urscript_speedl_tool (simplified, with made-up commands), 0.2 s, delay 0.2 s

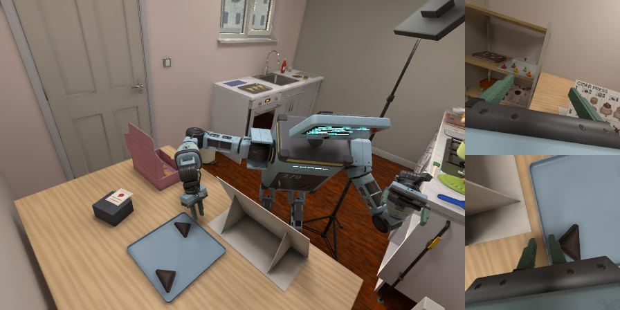R -73 780 706, 24 95 -21, -67 1 -74, 26. L 628 516 543, -61 7 -79, -79 -5 61, 110. Base. Camera 850, 5 54 84, 100 -10 0

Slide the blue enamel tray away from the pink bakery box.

right: speedl(in_tool([0.000, -0.001, 0.006, 0.00, 0.00, 0.00]), a=5)
right: rq_move(195)
left: speedl(in_tool([0.000, 0.000, 0.000, 0.00, 0.00, 0.00]), a=5)
left: rq_move(0)
set_base([0.000, 0.000, 0.00])
